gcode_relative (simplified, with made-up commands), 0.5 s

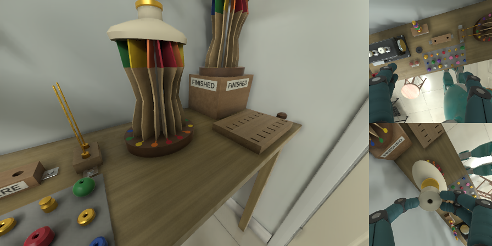R 513 -68 1134, 0 0 -100, -96 26 0, 35, tips 0 -28 130, 12 24 131, -12 24 131. L 339 321 1127, 1 0 -100, 0 -100 0, 126, tips 0 75 145, 12 -74 147, -12 -74 147. Base. Head -19 27. Camera 186 -30 972, 84 -29 -45, -32 -95 0

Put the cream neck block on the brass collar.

T1 G91 G1 X-0.5 Y-0.3 Z-10.4 A0.0 B0.0 C0.0 S20.6
